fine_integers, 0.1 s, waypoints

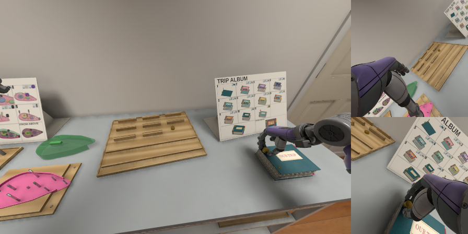R 557 -292 61, -1 -2 -100, 94 34 -1, 22, tips 15 29 124, 23 66 125, 6 66 125, -10 41 57. L 290 380 362, 0 0 -100, -100 0 0, 96, tips 15 12 123, 21 -106 124, 4 -106 125, -13 -107 122. Base. Head 9 36. Camera 188 14 452, 79 13 -59, 16 -99 0
55734,-29151,6074,18001,25705,-286,2176,1510,2885,12383,2346,6556,12512,583,6565,12470,-1011,4136,5710,28991,37970,36183,-22183,22192,16,9600,1501,1198,12309,2111,-10565,12424,397,-10619,12530,-1256,-10691,12154,0,0,0,1645,6352

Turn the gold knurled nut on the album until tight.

55834,-29196,6084,11514,29191,-43,2193,1530,2896,12383,2347,6554,12522,584,6525,12493,-1011,4036,6221,28957,37940,36196,-22199,22202,30,9600,1501,1198,12309,2112,-10564,12424,397,-10618,12530,-1257,-10691,12154,14,-7,1,1627,6353
